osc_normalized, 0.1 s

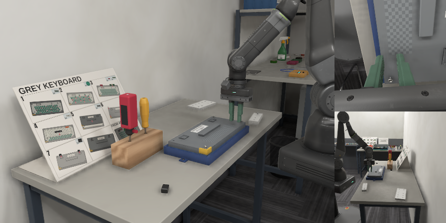R 341 153 77, -1 1 -100, 96 27 -1, 20. Base. Camera -374 1085 448, 74 -61 -28, -64 -77 -2

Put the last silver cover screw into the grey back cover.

[0.046, -0.145, -0.001, 0.000, 0.000, 0.000, 0.64, 0.000, 0.000, 0.000]
